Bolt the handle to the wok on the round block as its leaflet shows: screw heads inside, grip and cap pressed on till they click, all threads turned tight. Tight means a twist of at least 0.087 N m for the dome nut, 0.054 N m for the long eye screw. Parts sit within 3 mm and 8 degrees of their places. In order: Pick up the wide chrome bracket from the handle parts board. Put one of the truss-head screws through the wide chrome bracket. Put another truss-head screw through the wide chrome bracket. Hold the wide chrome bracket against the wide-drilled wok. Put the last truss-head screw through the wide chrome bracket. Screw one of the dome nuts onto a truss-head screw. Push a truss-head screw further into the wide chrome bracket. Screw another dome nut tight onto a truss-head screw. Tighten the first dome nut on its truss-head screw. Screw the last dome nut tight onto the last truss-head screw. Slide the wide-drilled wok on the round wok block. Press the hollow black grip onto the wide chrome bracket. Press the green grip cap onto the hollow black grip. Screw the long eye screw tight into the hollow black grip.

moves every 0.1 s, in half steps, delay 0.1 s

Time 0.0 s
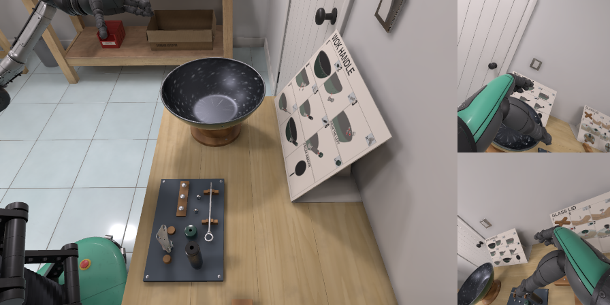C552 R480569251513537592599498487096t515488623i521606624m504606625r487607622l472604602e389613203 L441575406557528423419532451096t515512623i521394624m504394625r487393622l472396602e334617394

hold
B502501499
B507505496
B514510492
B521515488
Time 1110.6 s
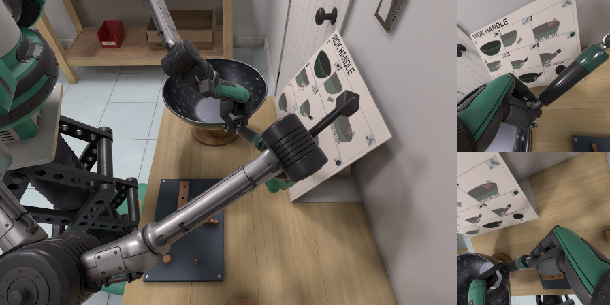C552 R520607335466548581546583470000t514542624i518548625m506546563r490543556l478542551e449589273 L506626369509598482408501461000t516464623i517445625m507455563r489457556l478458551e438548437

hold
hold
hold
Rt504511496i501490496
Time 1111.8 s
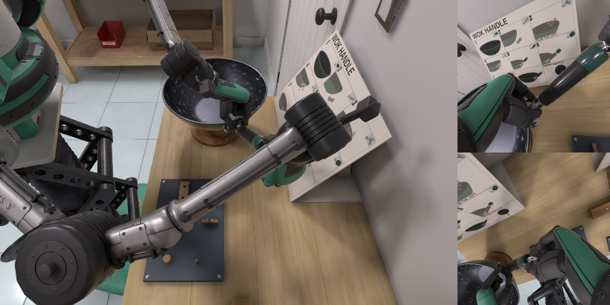C552 R520606335466549580525587458016t515526624i515569625m506545569r490541561l478539555e454586277 L506626369509598482408501461000t516464623i516445625m507455563r489457556l478458551e438548437

Ri500497501m500500502r500499504l501499503
Rt500502500m500500502r500500502 Lt504471486i505524488
Rt500501500m500500502l500500502 Lt503478491i503517493m500500499r500499499l500499499
R500500500508488480500m500500502r500500501 Lt501484494i502513495
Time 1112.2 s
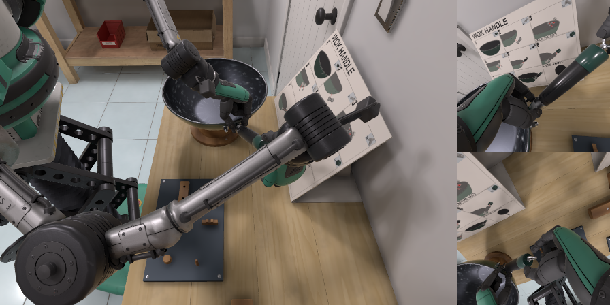C552 R520606335466549580525587458018t515525624i515569625m506545571r490540565l479538558e454586277 L506626369509598482408501461000t516464623i516445625m507455563r489457556l478458551e438548437

R500500500522470449500
R499498498533454424500 Lt502482493i503515494
R497496499536448414500m500499501 Lt502478491i504519492r500501501
R497496499537448411500 Lt501483494i502513495
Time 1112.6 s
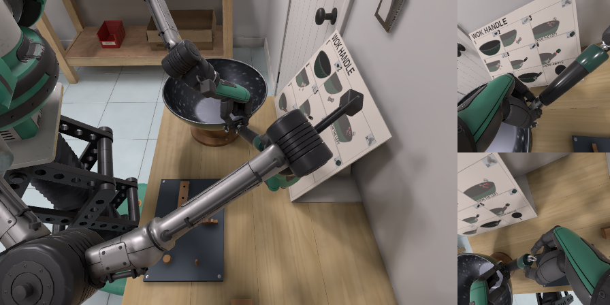C552 R520606335465549580564575482017t515525624i515569626m506544573r490540566l478539559e443590268 L506626369509598482408501461000t517464623i516444625m507455562r490456555l478457550e438548437

R499498498537448411500m500499501
R501500497537450411500 Lm500500501
R502502499537450411500
R500502500537448411500
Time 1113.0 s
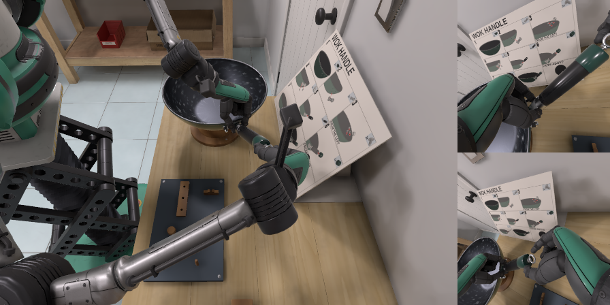C552 R520606335465549580594522527016t515525624i515568626m506543574r490540566l478539559e434601269 L506626369509598482408501461000t516464623i516444625m507455562r490457556l478457550e438548437

R500502500538448413500
R499500503538448413500
R499500503538448413500
R499500503537448411500
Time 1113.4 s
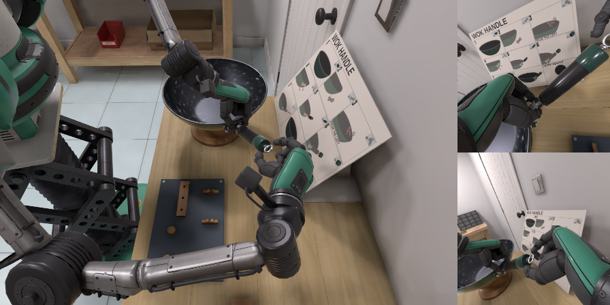C552 R520606335466550580576465554016t515525624i515568626m506543574r490540566l478539559e438609280 L506626369509598482408501461000t516464623i516444625m507455563r490457556l478457550e438548437

R499500503535446412500
R497498504529458431500
R497496504514478464500
R498498501504492489500
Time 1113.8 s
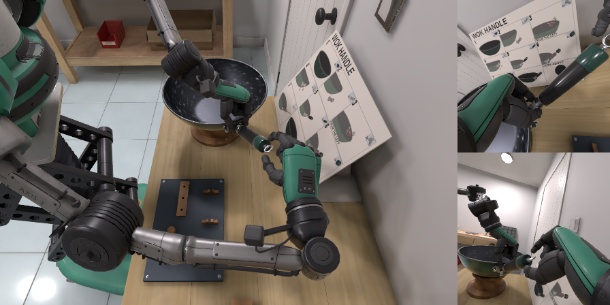C552 R520606335467548581518419556016t515525624i515568626m506543574r490540566l478539559e454602294 L506626369509598482408501461000t516464623i516444625m507455563r490457556l478457550e438548437

R497498499499498498500 Lt501482493i503516494l501501501
Lt501483494i503515495
Lt501484494i503514495
hold
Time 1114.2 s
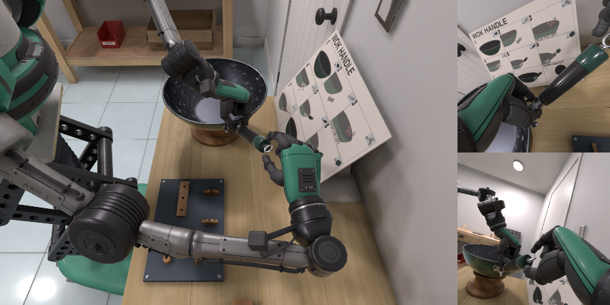C552 R520606335467549581515418556016t515525624i515568626m506543574r490540566l478539559e454602295 L506626369509598482408501461000t516464623i517444626m507455563r490457556l478458551e438548437

R501500502 Lt501480492i502518492
Lt501476490i503522490
Lt502473488i504525488
Lt501479491i503518492m500500499r500499499l500499499
Lt501484494i503513495
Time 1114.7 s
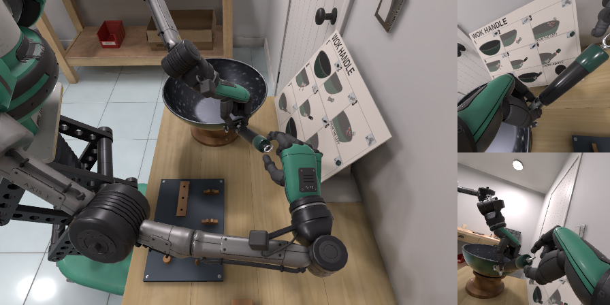C552 R520606335467549581515419556016t515525624i515568626m506543574r490540566l478539559e454601295 L506626369509598482408501461000t516464623i516444625m507455562r490456555l478458550e438548437

hold
Rt500502500i500497500
Rt500504500i500495500 Lt501482493i502517493l500501501
Rt500504500i500495500 Lt500479491i502520491m500500501
R500498500t500504500i500494500 Lt501475489i503524489
Rt499504500i500494500 Lt501482493i503517493l501500500
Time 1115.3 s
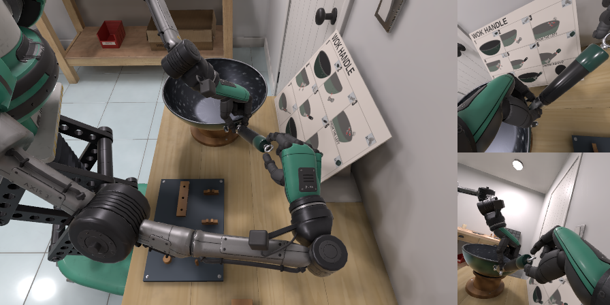C552 R520606335467549581515419556011t515528624i515565626m506543574r490540566l478539559e454601295 L506626369509598482408501461000t516464623i517444625m507455562r490456555l478458551e438548437

Rt500504500i501494500 Lt500481492i501518492
Rt500504500i501494500 Lt501477490i502522490
Rt500504500i501494500 Lt501473488i503525488
Rt500504500i501494500 Lt501480491i503518492m500500499
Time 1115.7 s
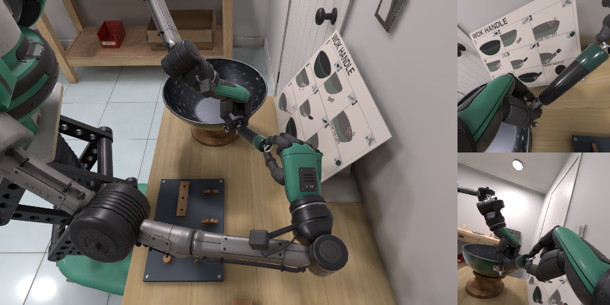C552 R520606335467549581515419556003t515533624i516558626m506543574r490540566l478539559e455601295 L506626369509598482408501461000t516464623i516444625m507455563r490456555l478458551e438548437

Rt500502500i500496499 Lt501484494i502514495
Rt501508497i501490496m500500498r500500498l500501499
Rt502510497i502489495m500500497r500500497l501501497
R498500501497502504500t501510496i501494496m500500497 Li503515494
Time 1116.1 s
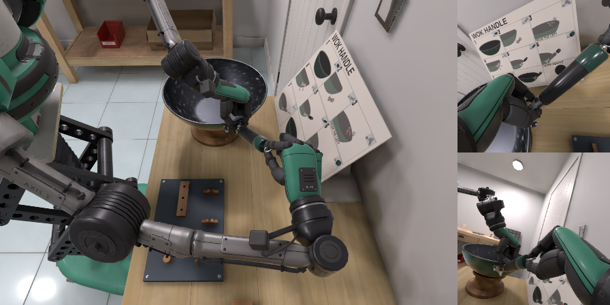C552 R520606335467549581515418556000t515537624i517548625m506543573r490540565l478539558e455601295 L506626369509598482408501461000t516464623i516444626m507455562r490456555l478458551e438548437

R498500501486518531500t502513497i502490496m500500497r500500497
R499500498473538564500t502514496i502488495m500500497r500500497l501501498 Lt501480492i503518492m500500501
R497500499466550583500t502510498i502489496m500500497l500500498
R497498499465554588500t502511496i501487494m500500497r500500497l500500498e423520422 Lt501484494i503514495
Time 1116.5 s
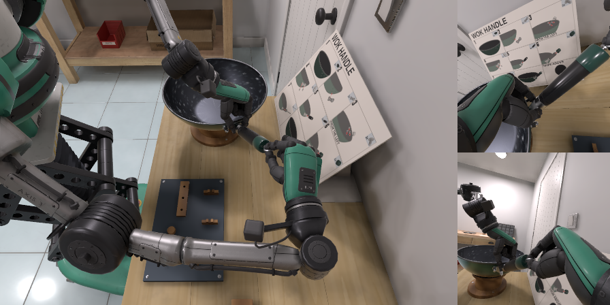C552 R521606335466550580539430560000t514541623i518548625m506543570r490540562l479540556e448606290 L506626369509598482408501461000t516464623i516445625m507455562r490456555l478458551e438548437

R497496499465554588500t504514495i502486493m500500497l500500498
R498496501465554588500t504517494i500485493m500500497r500501497l500501498 Lt501482493i503515494
R499496503464554586500t505517493i499485492m500500497r500501497l500501498 Lt501478491i503519492
R500498500464554586500t507517493 Lt501475489i503523489
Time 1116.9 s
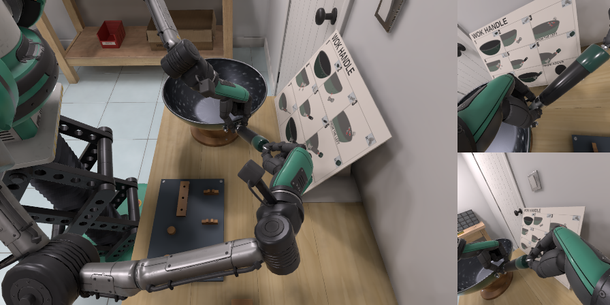C552 R520606335465549580587486547000t512541623i518546624m506543566r490540559l479540553e435606275 L506626369509598482408501461000t516464623i517444626m507455563r490456555l478458551e438548438

R498498501464554586500m500501498r500501498l500501499 L500498500t502471487i504526487
R499498503463554589500i502484492l500501499 Lt504468484i506529484
R499498503463552589500 Lt504466482i506532482
R499498503463552589500t507516494m500501499r500501499
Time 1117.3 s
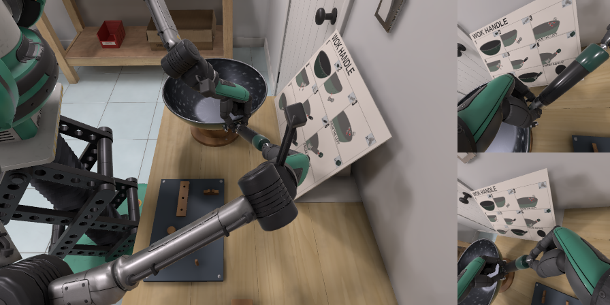C552 R520606335466548581582557501000t512542623i518547624m506544563r490542556l478542551e441590266 L506626369509598482408501461000t516463623i516445625m507455563r490456555l478458551e438548437

R499498503462552587500
R499498503465550584500
R497496504476532556500
R497496504490512525500
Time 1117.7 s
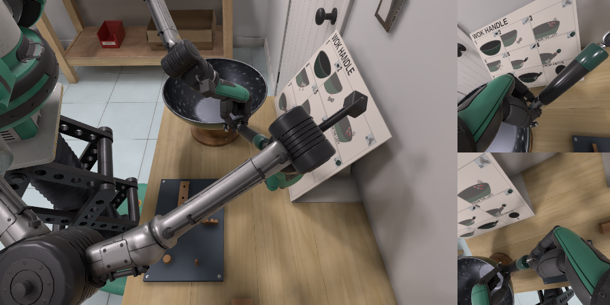C552 R520607335467549581537586464000t512542623i518547624m506545562r490542556l478542551e451586274 L506626369509598482408501461000t516463623i516445625m507455563r490456555l478458551e438548437

hold
hold
Rt506513495i502487494
Rt503505499i501495498
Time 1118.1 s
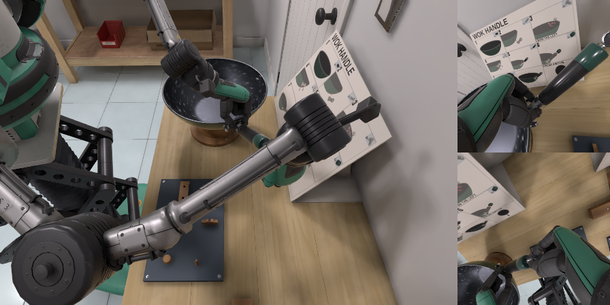C552 R520606335467549581525587458000t512542623i518547624m506545562r490542556l478542551e454585277 L506625369509598482408501461000t516463623i516445625m507455563r490456555l478458551e438548437

Rt500499500i500501500
Rt500499500
Rt500498500i499503500m500500501r500500501
Rt501497500i499504500l500500501
Rt503491501i498512500m500499505r500500503l500498504
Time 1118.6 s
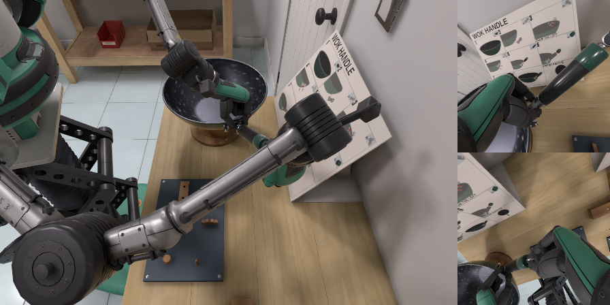C552 R520606335466549581525587458000t511540623i518550625m506545562r490542556l478542551e454585277 L506626369509598482408501461000t516463623i516445625m507455563r490456555l478458551e438548437

Rt504485501i498520500m500498507r500499503l500499503
Rt503488501i498522500m500499504r500498507l501498505
Rt502494500i499510500m500498504r500499504l500500503
Ri500501501m500499504r500500504l500500503
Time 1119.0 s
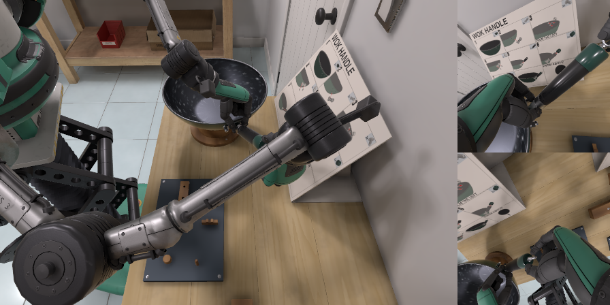C552 R520606335466549581525587458014t514527624i515568625m506543569r490541560l478540555e454585277 L506626369509598482408501461000t516463623i516445625m507455563r490456555l478458551e438548437

Rm500500505r500500502l500500502
R500500500501498497500t500499500m500500502
R500500500512482470500i500498500m500501502r500500502
R499500498527462436500r500500502l501500501
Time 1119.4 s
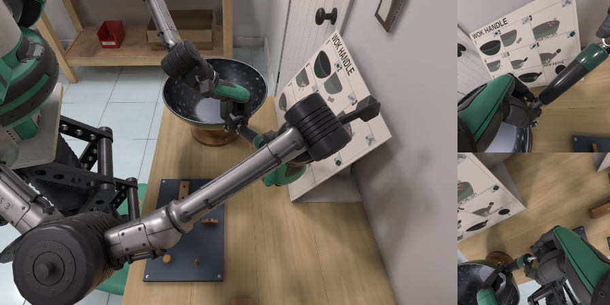C552 R520606335466549581526587459016t515526624i515570626m506543573r490541564l478540558e454585277 L506626369509598482408501461000t516463623i516445625m507455563r490456555l478458551e438548437

R498498496534450417500
R496496497535448412500
R497496499536448409500l500499501
R500498500537448411500 Lt502469484i506531483
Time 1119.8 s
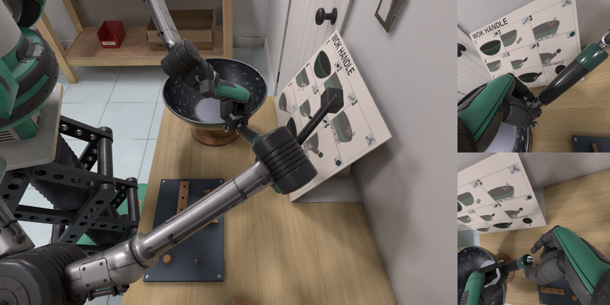C552 R520606335465549580575566492016t515525624i515568626m506543574r490541566l479540559e442589267 L506626369509598482408501461000t516463623i516445625m507455563r490456555l478458551e438548437

R502500499537448411500 Lt501476489i504524488m500500499
R501500497537448411500 Lt500484493i503516493l500499499
R499502498537448411500 Lt500480492i503520491
R500502500537448411500 Lt501476490i503524489l501500500
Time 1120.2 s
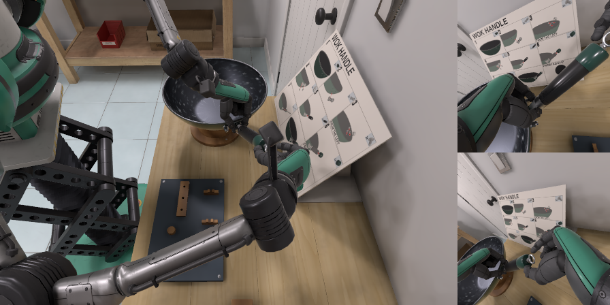C552 R520606335466550579593507536016t515525624i515568626m506543574r490541566l479539560e434601269 L506626369509598482408501461000t516463623i517444625m507455562r490456555l478458550e438548437

R499500503538448413500 Lt502473487i504527486l500501501
R499498503536446414500 Lt502470485i504530484
R499500503535446412500 Lt503467482i506533481
R499500503534450415500 Lm500500501
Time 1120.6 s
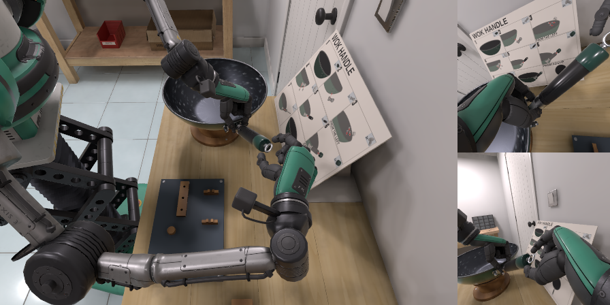C552 R520606335467550580559445559016t515525624i515568626m506543574r490541566l479539560e442608284 L506626369509598482408501461000t516463623i517445625m507455562r490456555l478458551e438548437

R497498504523466442500
R498498501508484476500
hold
hold
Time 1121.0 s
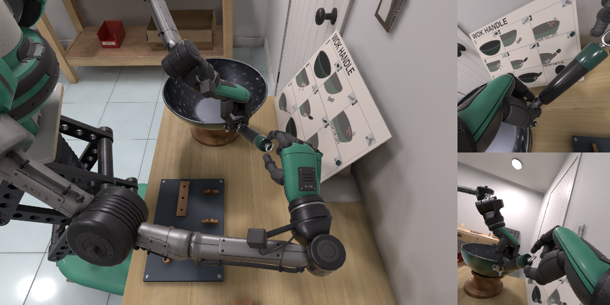C552 R520606335468549581515419556016t515525624i515568626m506543574r490541566l479539560e454602294 L506626369509598482408501461000t516462623i516445625m507455563r490456555l477458551e438548437

R497498499500500500500
hold
R500498500
R501496502
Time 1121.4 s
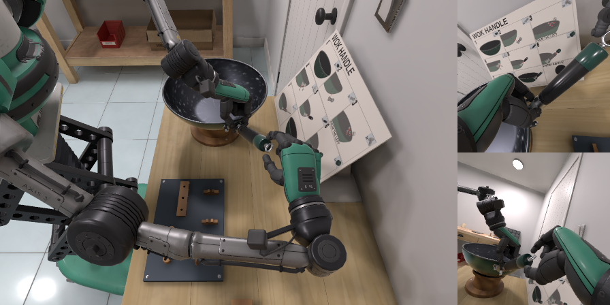C552 R520606335468550581515419556016t515525624i515568626m506543574r490541566l479539560e454602294 L506626369509598482408501461000t516462623i516444625m507455563r490456555l477458551e438548437

R501496502
hold
hold
hold
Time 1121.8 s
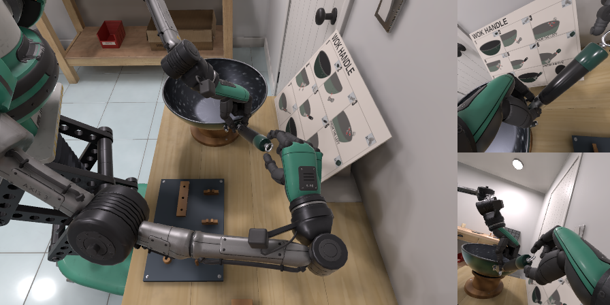C552 R520606335468550581515419556016t515525624i515568626m506543574r490541566l479539560e454601294 L506626369509598482408501461000t516462623i516444625m507455563r490456555l477458551e438548437

Rt500504500i500495500
hold
Rt500504500i500495500
Rt500504500i500494500
Ri500494500
